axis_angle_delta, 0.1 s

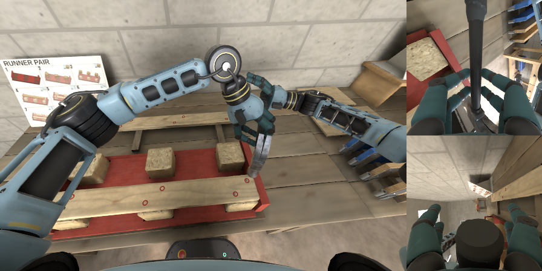R 600 -161 185, 29 96 -3, -6 -1 -100, 112, tips 19 -66 131, 19 66 131, -19 66 131, -19 -66 131. L 389 -155 193, -21 -53 -82, -25 -78 57, 13, tips 19 17 130, 19 -12 130, -19 -12 130, -19 18 130. Base. Head 0 50. Camera 132 -2 513, 63 0 -77, 0 -100 0

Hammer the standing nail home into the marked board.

right position: -2.0 0.7 0.1; rotation: 0.03 -0.89 -0.46 2.2; gripper: 11.1; thumb: 0.0 -0.1 0.0; index: 0.0 0.0 0.0; middle: 0.0 0.0 0.0; ring: 0.0 0.0 0.0
left position: 0.0 0.1 0.2; rotation: -0.28 0.45 -0.85 0.1; gripper: 0.0; thumb: 0.0 -2.4 -1.1; index: 0.0 3.3 -2.2; middle: 0.0 3.3 -2.1; ring: 0.0 -3.3 -1.9
base: 0.0 0.0 0.0
head: -0.1 0.0
